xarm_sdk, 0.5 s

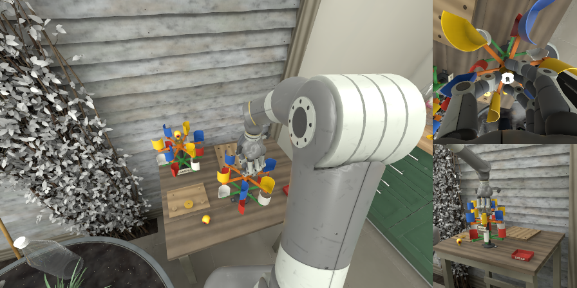R 527 0 236, 0 0 -100, -86 -51 0, 22, tips 0 -18 173, 30 8 172, 0 27 178, -30 8 172. Base. Camera 25 153 841, 74 -3 -68, -4 -100 0
arm.set_servo_cartesian([526.8, 0.1, 236.1, 179.8, 0.1, -59.3])
arm.set_gripper_position(122)
arm.move_thumb(0.0, -17.9, 173.0)
arm.move_index(30.3, 8.0, 172.4)
arm.move_middle(0.0, 27.2, 178.1)
arm.move_ring(-30.3, 7.9, 172.4)
base.move(0.0, 0.0, 0.0)

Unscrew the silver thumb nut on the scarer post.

arm.set_servo_cartesian([520.7, 2.8, 237.3, 179.9, -0.1, -2.5])
arm.set_gripper_position(38)
arm.move_thumb(0.0, 0.5, 165.9)
arm.move_index(30.3, 8.1, 173.5)
arm.move_middle(0.0, 2.6, 170.4)
arm.move_ring(-30.3, 8.1, 173.5)
base.move(-0.1, 0.0, 0.0)
